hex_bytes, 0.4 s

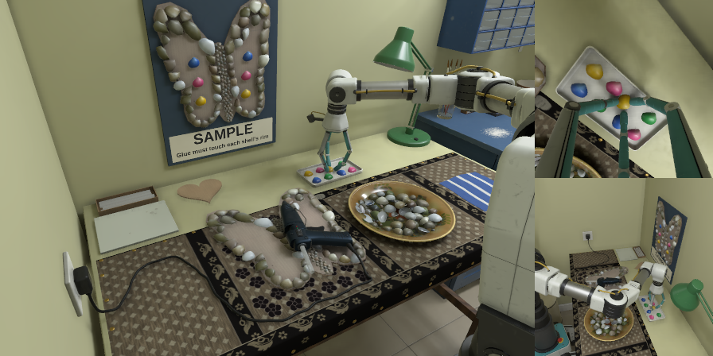R 221 629 1109, 0 100 0, 75 0 66, 22, tips 0 -18 200, 16 10 200, -14 8 199. Base. Camera 645, 0 52 85, 100 0 0

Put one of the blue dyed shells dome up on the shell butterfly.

7F98457FF80580E474E16800800800800800800800800800800800800
